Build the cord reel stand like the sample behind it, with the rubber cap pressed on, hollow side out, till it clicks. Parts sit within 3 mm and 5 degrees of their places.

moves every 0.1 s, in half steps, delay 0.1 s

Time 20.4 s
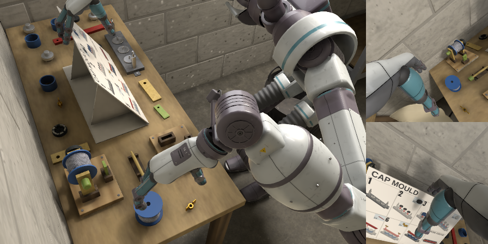C550 R430664477500600500406500467119t521487652i530630654m506630654e459652594 L498670345500600500594500533119t522514652i530370654m506370654e613684335

hold
R500496500e499506498 L500496500
R502484500e495516486 L502484500e500488502
R502470500e495516480 L502470500e500476502
R502456500e497504477 L502456500e498464501
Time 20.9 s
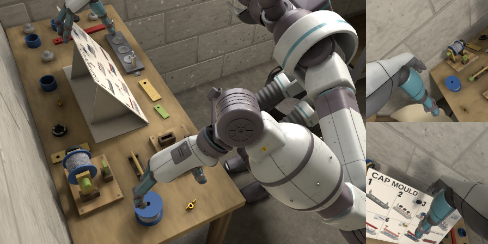C550 R430662477500600500406500466119t521487652i530630654m506630654e458654592 L498668345500600500594501533119t522514652i530370654m506370654e612683335

R502448500e498496475 L500448500e493460502
R500440500500500502500e498486475 L500440500500500502500e491456502
R500452498e501484480 L500452500e493462502
R498458500e501480486 L500458500e495464503
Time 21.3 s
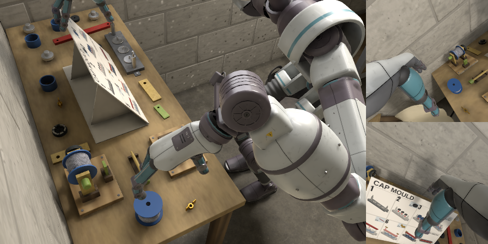C550 R430650477499600499406499466119t521487652i530630654m506630654e458653588 L498657345499600500594501533119t522514652i530370654m506370654e611675335

R500460500e501478486 L500460500e495464503
R500460500e501478486 L500460500e495464503
R500460500e501478486 L500458500e495464503
R500460500e503476488 L500460500e500462502
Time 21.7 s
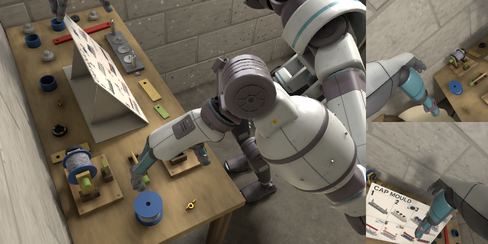C550 R430643477499600499406499466119t521487652i530630654m506630654e458649585 L498650345499600500594501533119t522514652i530370654m506370654e610668336

R500462500e503476488 L500460500e500462502
R500462500e503478486 L500462500e497464503
R498458500e504476484 L498458500e497460503
R498454500e504476483 L498456500e497458503
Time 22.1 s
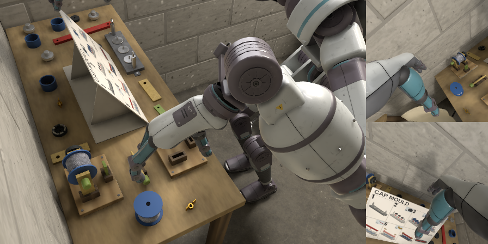C550 R430635477499600499406499466119t521487652i530630654m506630654e459644582 L498641345499600500594501533119t522514652i530370654m506370654e610660336

R500458500e505478481 L500458500e499456504
R500470498e506486483 L500468500e505460503
Re504502483 L498484500500500498500e505474503
R498500500502500499500 L498498500e500492502
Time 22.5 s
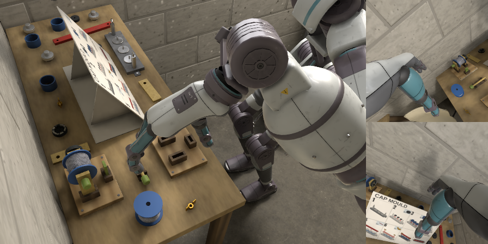C550 R430626477499600499406499466119t521487652i530630654m506630654e460640579 L498632345499600500594501533119t522514652i530370654m506370654e610651337

Re499512487
hold
hold
hold
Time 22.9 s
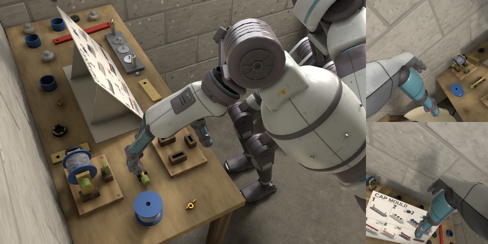C550 R429627477500600500406500466119t521487652i530630654m506630654e460642577 L498633345500600500594500533119t522514652i530370654m506370654e609651337

hold
Ri498500500m500485500
Ri495500500m500452488 L500500500
Ri493500499m502431459
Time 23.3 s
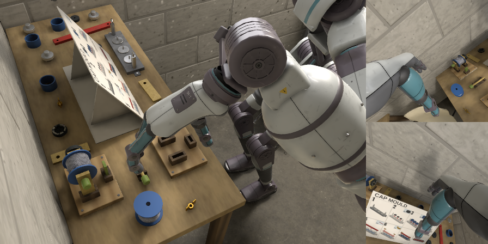C550 R430627477500600500406500466118t521486652i529630654m506621655e460642577 L498633345500600500594500533119t522514652i530370654m506370654e609651337

Ri494500499m503444442
Rm503474453
hold
hold
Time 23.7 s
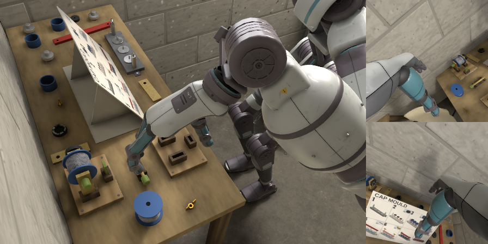C550 R430627477500600500406500466085t521486652i522629653m509555596e460642577 L498633345500600500594500533119t522514652i530370654m506370654e610651337

hold
hold
R509514498t500502501i500491502e502494515 L497510514500504500500t500498501i500502501m500502500
R519532497500496500500t500505501i500487502e507488539 L490522531500510500500t500495501i500506501m500506500
R536564494500494500500t500509501i500485501e512484561 L481544559500520500500t500492501i500509501m500509500
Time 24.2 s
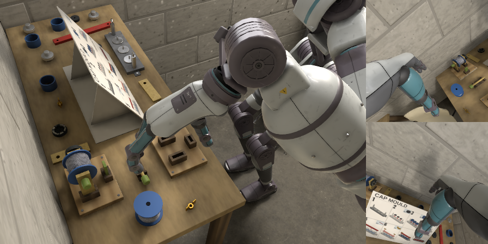C550 R430627477500600500406500466084t521487652i522627653m509555593e460642578 L498633346500600500595500532119t522513652i530371654m506370654e610651337

R549588492498492500500t500511501i500488500e516486568 L474560582500528500500t500490501i500509500m500511500
R558608490498490500500t500511501i500490500e517514556 L464574596500534500500t500489500i500509500m500511500
R563612489498488500500t500507499i500490497e518542537 L456576596500536500500t500489500i500510500m500511500
R565616487499488498500t500504499i500489492e517562525 L448580594502536500500t499489500i500510500m500511500
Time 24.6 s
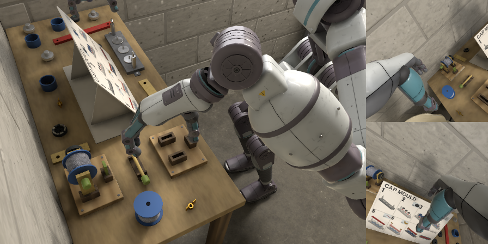C550 R438641476499600500407500462065t522497655i522611654m509555593e463640589 L494643358500600499598500518102t522503653i530382655m506381654e607657339

R563614487499488498500t500506499i502490486e518562519 L441576591502536500500t500489500i500511500m500511500
R563614489500488500500t500509500i503491484e519560515 L436578585502536500500t500499500i500499500m500501500
R563612489500488500500t500509498i502491489e521560515 L431574582500534500500t500490500i500505500m500503500
R564614489500490500500t501510492i501496495e521562513 L423576578500534500500t500501500i500501500
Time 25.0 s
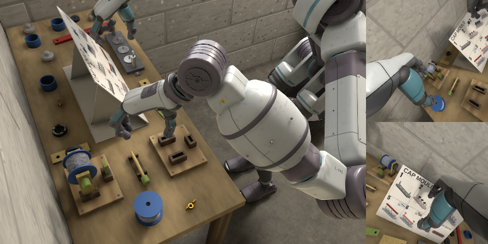C550 R452667473499600500411499454047t522507653i524594640m509555593e466652593 L481660379500600500599500489075t522490653i530394655m506394654e596669343

R563614489499490498500t502511484i500497499e524564512 L418574575500534500500t500497500i500504500m500505500
R563614487498488500500t502511482i501496500e524562510 L414572567502534500500m500501500
R561612488498488500500t501510487e528562511 L408570564502532500500t501484498i500510499m500504499
R563610489500490500500t500507496i500499500e528560505 L405570559501532502500t500500499i500501500m500501500
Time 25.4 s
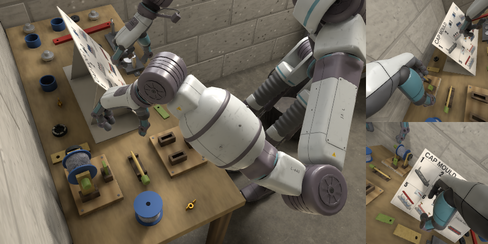C550 R465691470499600500415499447029t524522639i525589635m509555593e471665595 L464676395500600500594500465071t521488653i530396655m506397654e580679352

R556600489500490500500t500504501i501494498m500500498e528558503 L402568556500532502500t500499500i500502500m500502500
R545578493500492500500t500496500i500499500m500500499e529558501 L399566551500530502500t499506501i500497501
R528550495t500499498e520544501 L395566549500530502500i500499500
R513524497498498500500t500503498i499503501e512522503 L393562544500530502500
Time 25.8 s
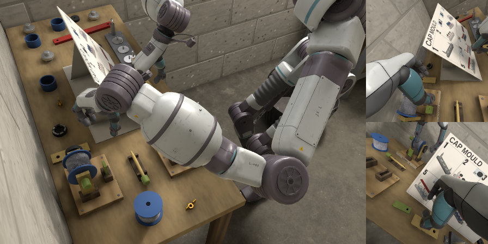C550 R476711468499600500419499441021t524527635i526583634m509555592e477677596 L444690406500600500584500445065t521484653i530399655m506399654e562684363

Rt500503499m500500501e503506503 L389562541500528502500
Ri500499500 L391558535500526502500
Rt500501500i500501500 L400554531500524502500
Ri500501500 L422538522500518502500
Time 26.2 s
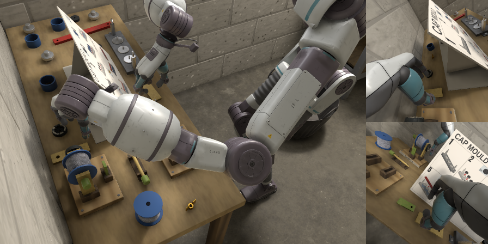C550 R478714468499600500420499441021t524529633i525586635m509555593e478680596 L422703415501600500570499429066t521485653i530398655m506399654e542684376

Ri500501500 L449526514500512502500
L476510504
hold
hold
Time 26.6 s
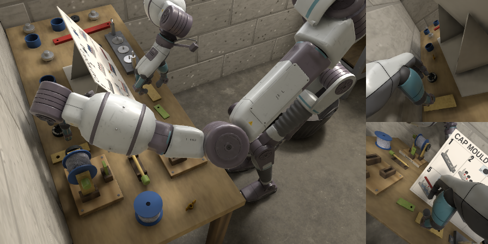C550 R478714468499600500420499441020t524530633i525587635m509555593e478680596 L410709419501600500563500422066t521485653i530398655m506399654e531681385

hold
R503508495 L494506507
R509516488 L488512516
R518530478 L480524532
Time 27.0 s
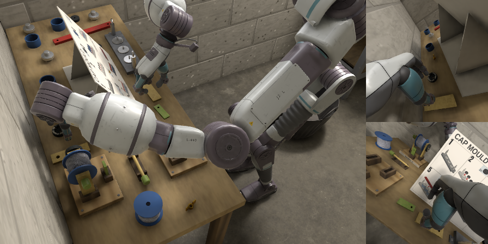C550 R478714468499600499419499441020t524530633i525587635m509555593e478680596 L410709419500600500563500423066t521485653i530398655m506399654e531681385

R524542471 L475532543
R526550469 L473542551
R521550474 L474544547
R513546482e510522486 L482542533
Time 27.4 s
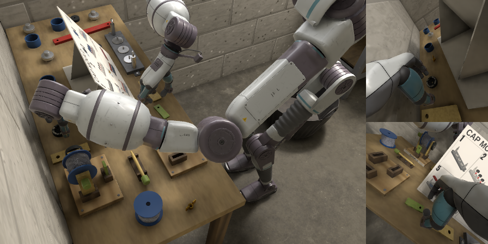C550 R483722462499600500419499441020t524530633i525587635m509555593e479687590 L405716427500600500563500423066t521485653i530398655m506399654e528683391

R506540491e509514496 L490540516
R500532498e509510504 L497534505
R500526500e509510506 L500528502
R500516500e505506503 L500518500
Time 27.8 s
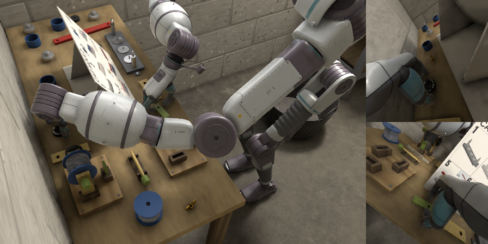C550 R484731460499600500420499441020t524530633i525587635m509555593e481691588 L403724432500600500563500423066t521485653i530398655m506399654e526685396

R500510500 L500512500
R501508502
hold
hold
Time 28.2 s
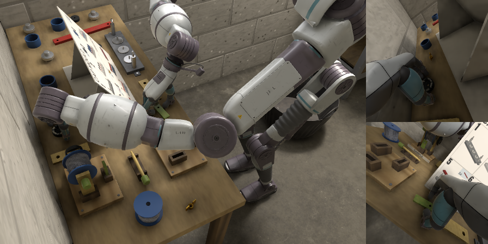C550 R484732460499600499419499441020t524530633i525586634m509555593e482691589 L403726432500600500563500423066t521485653i530398655m506399654e526686396

Ri500500502
L500502500
Rt500500501 L500504500
L500506500
Ri499500502 Li500501500
L498506500
hold
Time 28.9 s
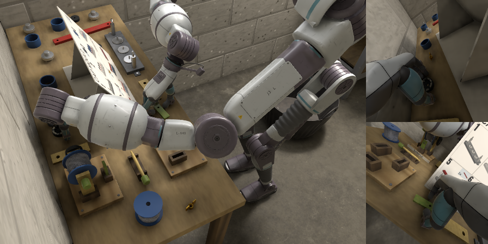C550 R484732460499600499419498441019t524530633i525586635m509555593e482691589 L403727432499600500563500423066t521485653i530398655m506399654e527687396

hold
R501506502
R501504502t500502500i500498501 L500504498t500498500i500502500m500501500
Rt500505499i501495500 Lt500495500i500505500m500505500
Rt500509500i501491500 Lt500492500i500509500m500508500
Rt500510500i501489500 Lt500489500i500512500m500511500
